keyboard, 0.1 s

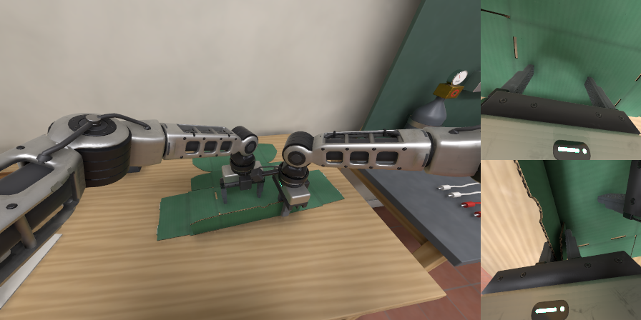R 122 431 321, -1 100 2, -22 -3 98, 18. L 6 453 385, 0 100 1, 98 0 22, 100. Base. Camera 468, 0 62 78, 100 0 0

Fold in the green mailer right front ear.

R> d2 r14 w1 z27
